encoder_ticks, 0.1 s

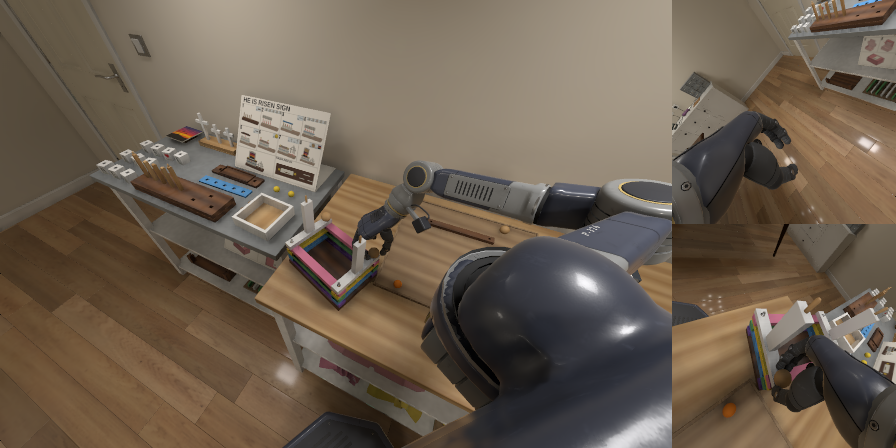R joints 89 90 -104 98 113 -61 -55, 374 -359 119, -13 -9 -99, 55 83 -15, 27, tips 15 27 124, 24 66 125, 7 71 125, -10 40 66, -21 39 60. L joints 87 57 -49 118 58 -102 13, 386 410 251, 0 0 -100, -99 -17 0, 32, tips 15 -23 124, 23 -70 125, 7 -70 125, -10 -40 66, -22 -39 59. Torso joints 607. Base. Head -34 46. Camera 98 -45 649, 57 -39 -72, -56 -83 0
3061,3068,867,3167,3339,1359,1418,27,15,27,124,24,66,125,7,71,125,-10,40,66,-21,39,60,3036,2692,1493,3386,2711,888,2192,32,15,-23,124,23,-70,125,7,-70,125,-10,-40,66,-22,-39,59,607,0,0,2048,1657,2572

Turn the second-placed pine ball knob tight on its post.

3061,3067,867,3166,3338,1360,1418,23,15,29,124,23,64,125,6,70,125,-10,40,66,-21,39,60,3036,2692,1492,3386,2711,888,2192,32,15,-23,124,23,-70,125,6,-71,125,-10,-40,66,-21,-39,58,607,0,0,2048,1657,2572
